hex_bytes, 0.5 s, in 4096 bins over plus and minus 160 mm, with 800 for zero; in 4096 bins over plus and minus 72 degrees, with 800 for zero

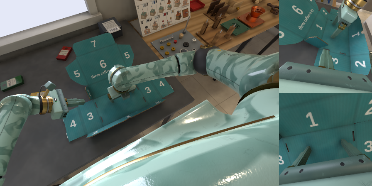R -86 594 315, -11 98 19, 87 0 49, 100. L -256 542 254, 65 65 38, 50 1 -87, 0. Base. Head -30 61. Camera 611, 0 88 48, 100 0 0

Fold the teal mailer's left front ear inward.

80080080080080080016A5BFABD612800800800FF7800800800800800
